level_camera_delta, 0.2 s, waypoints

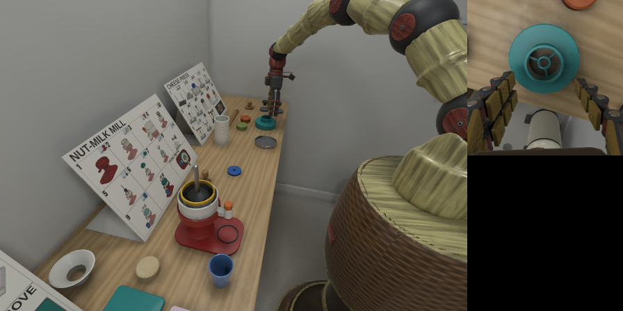R 210 480 1112, 1 100 -1, -9 1 100, 76. Base. Camera 574, 2 57 82, 100 -3 0

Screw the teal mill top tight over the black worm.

R489511499500500500500
